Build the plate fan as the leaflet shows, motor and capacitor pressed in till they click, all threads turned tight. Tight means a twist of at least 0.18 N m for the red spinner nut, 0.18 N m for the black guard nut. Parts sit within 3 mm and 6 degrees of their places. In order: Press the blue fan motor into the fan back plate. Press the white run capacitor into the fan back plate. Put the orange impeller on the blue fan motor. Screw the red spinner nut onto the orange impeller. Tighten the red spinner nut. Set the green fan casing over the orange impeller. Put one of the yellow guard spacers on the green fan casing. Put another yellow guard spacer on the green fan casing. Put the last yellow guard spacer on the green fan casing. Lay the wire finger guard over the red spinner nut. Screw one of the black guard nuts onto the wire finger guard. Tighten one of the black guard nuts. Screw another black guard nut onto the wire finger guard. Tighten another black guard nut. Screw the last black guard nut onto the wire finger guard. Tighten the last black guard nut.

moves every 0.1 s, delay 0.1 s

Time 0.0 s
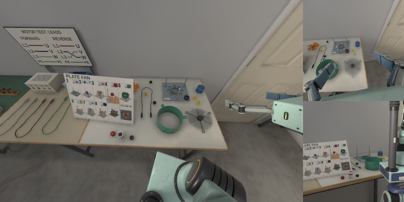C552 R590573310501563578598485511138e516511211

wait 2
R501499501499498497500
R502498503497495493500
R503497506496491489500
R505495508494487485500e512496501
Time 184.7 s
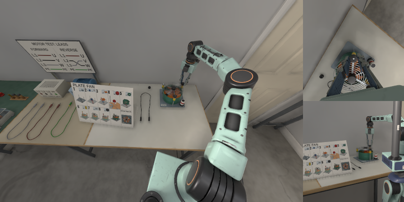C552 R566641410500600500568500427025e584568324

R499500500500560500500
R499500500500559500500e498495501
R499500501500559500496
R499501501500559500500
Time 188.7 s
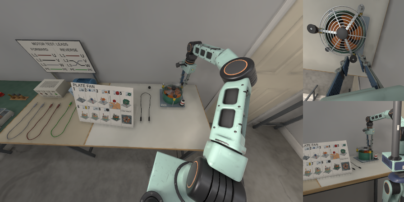C552 R566641410500600500454500589034e577558324

R500500500500445500500e506507500
R500500500500445500500
R501500500500444500500
R500500500500444501500
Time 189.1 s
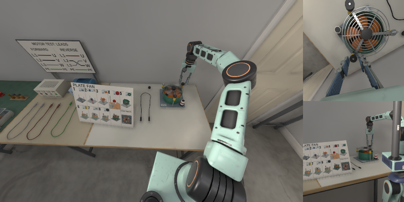C552 R566641410501600500403501524034e579560324

R499500500500445501500e506508499
R500500500501444500500
R500500500501444500500
R500499500500444500500e504508501
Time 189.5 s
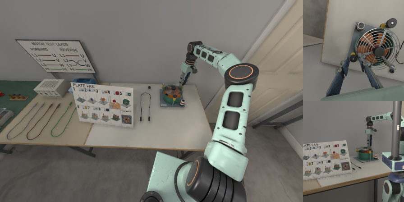C552 R566641410500600501418501443034e582563323

R500500500500445500500
R500501500500445500500
R500500500500444500500
R499500500500445500500e503508500
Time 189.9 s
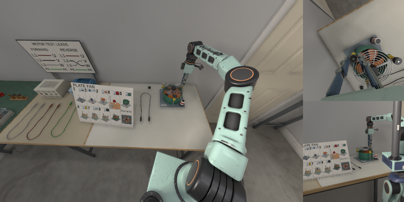C552 R566641410500600500488500401034e583565324

R500500500500445500500
R501500500500444501500
R500500500500444501500
R500500500501445500500e503506500
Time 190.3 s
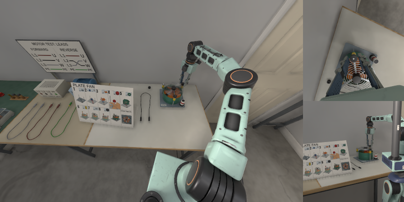C552 R566641410499600500566500425034e584568324

R500500500501445500500
R500500500500448500500
R500500500500467500500
hold
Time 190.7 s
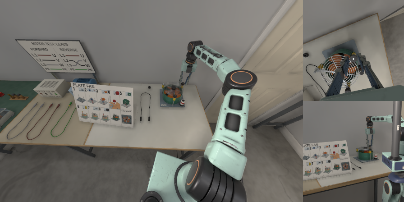C552 R566641410500600500600500492034e585570324

hold
hold
R500500500500523500481e501501500
R500500500500547500500
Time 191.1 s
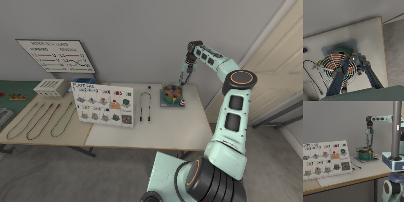C552 R566641410500600500600500492034e585570324

R500500500500555500500
R499500500500556500500e499496501
R499500500499556500500
R499500500499557500500
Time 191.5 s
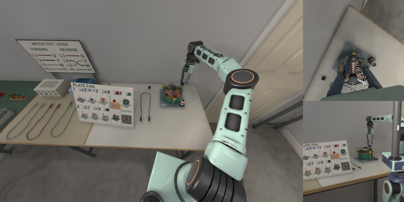C552 R566641410499600500562501421025e585568324

R499500500499556499500e497496500
R499500501499556499500
R499500501499556500500
R499500501499556500500
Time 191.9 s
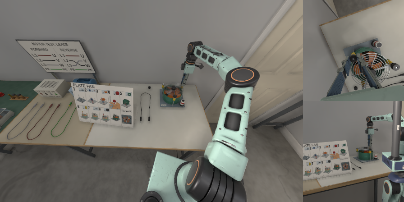C552 R566641410500600501482501402025e584566324

R499500501499556500500e495496501
R499500501499556500500
R499500501499556500500
R499500501499556500500e495497501
